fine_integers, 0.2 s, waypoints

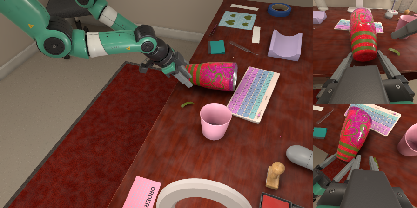R 450 32 90, 47 32 -82, 22 -95 -24, 26. L 438 130 36, 85 -23 -48, -19 -97 14, 76. Base. Camera 538 -650 675, -21 67 -71, 97 23 -7
45025,3205,9001,-27418,-2162,-7425,2568,43822,13047,3573,25267,-1441,14702,7632,0,0,0

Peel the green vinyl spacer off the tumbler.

44199,986,8087,-27135,-4951,-7955,2568,43822,13016,3610,25240,-1467,14711,6656,-1,-7,0
